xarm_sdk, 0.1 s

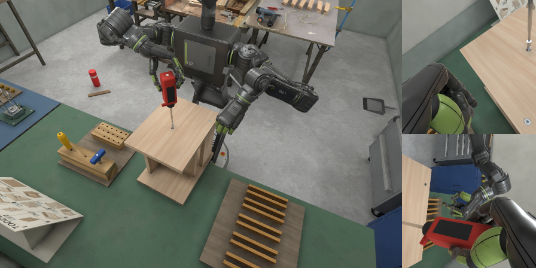R 501 69 1316, 48 46 -75, -71 71 -1, 38, tips 28 21 124, 21 74 125, 3 74 127, -13 70 121, -28 88 110. L 455 245 1153, -4 -21 -98, -98 21 -1, 0, tips 21 -44 80, 18 -48 125, 7 -44 74, -10 -40 67, -22 -39 59. Base. Camera 995 379 1778, -60 -22 -77, -41 91 6
right.set_servo_cartesian([501.0, 68.7, 1316.3, -179.2, 41.7, -134.6])
right.set_gripper_position(332)
right.move_thumb(27.5, 21.4, 124.2)
right.move_index(20.9, 73.5, 125.4)
right.move_middle(3.5, 74.3, 126.7)
right.move_ring(-13.1, 69.9, 121.2)
right.move_little(-27.7, 88.3, 109.5)
left.set_servo_cartesian([455.4, 245.5, 1153.2, -179.6, -12.4, -102.2])
left.set_gripper_position(0)
left.move_thumb(20.7, -44.0, 80.2)
left.move_index(17.5, -47.8, 124.5)
left.move_middle(6.6, -43.9, 74.2)
left.move_ring(-10.1, -39.8, 66.5)
left.move_little(-22.1, -38.9, 59.4)
base.move(0.0, 0.0, 0.0)

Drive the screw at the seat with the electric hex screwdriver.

right.set_servo_cartesian([499.8, 68.6, 1316.2, -179.2, 41.7, -134.6])
right.set_gripper_position(202)
right.move_thumb(24.1, 38.9, 120.4)
right.move_index(20.8, 64.4, 124.4)
right.move_middle(4.0, 67.4, 124.8)
right.move_ring(-13.1, 67.3, 120.5)
right.move_little(-27.9, 89.2, 109.2)
left.move_thumb(20.9, -44.8, 80.7)
left.move_index(16.8, -48.4, 124.1)
left.move_middle(6.6, -43.9, 74.1)
left.move_ring(-10.2, -39.8, 66.4)
left.move_little(-21.9, -39.0, 59.8)
